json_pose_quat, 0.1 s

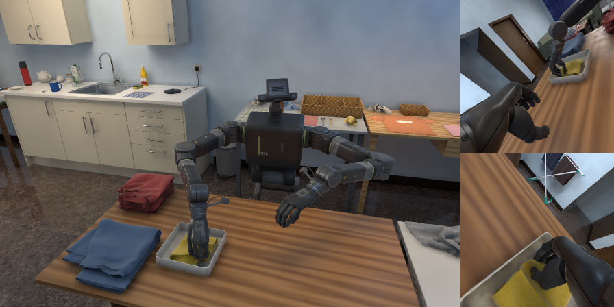R 691 -175 30, -10 -3 -99, 95 31 -11, 11, tips 16 39 121, 20 63 124, 4 67 124, -13 65 122, -27 67 109. L 598 114 152, 23 -25 -94, -63 70 -34, 51, tips 15 -14 125, 21 -79 126, 4 -80 126, -13 -80 122, -28 -82 110. Base. Camera 1516 150 843, -88 -23 -42, -25 97 -2
{"right": {"position": [0.691, -0.175, 0.030], "rotation": [0.032, -0.587, -0.808, 0.043], "gripper": 0.011, "thumb": [0.016, 0.039, 0.121], "index": [0.020, 0.063, 0.124], "middle": [0.004, 0.067, 0.124], "ring": [-0.013, 0.065, 0.122], "little": [-0.027, 0.067, 0.109]}, "left": {"position": [0.598, 0.114, 0.152], "rotation": [0.061, -0.353, 0.920, -0.161], "gripper": 0.051, "thumb": [0.015, -0.014, 0.125], "index": [0.021, -0.079, 0.126], "middle": [0.004, -0.080, 0.126], "ring": [-0.013, -0.080, 0.122], "little": [-0.028, -0.082, 0.110]}, "base": [0.000, 0.000, 0.000]}

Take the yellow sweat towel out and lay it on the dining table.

{"right": {"position": [0.688, -0.176, 0.030], "rotation": [0.036, -0.587, -0.807, 0.052], "gripper": 0.016, "thumb": [0.015, 0.033, 0.123], "index": [0.020, 0.065, 0.125], "middle": [0.004, 0.066, 0.124], "ring": [-0.013, 0.064, 0.122], "little": [-0.027, 0.065, 0.109]}, "left": {"gripper": 0.050, "ring": [-0.013, -0.079, 0.122]}}
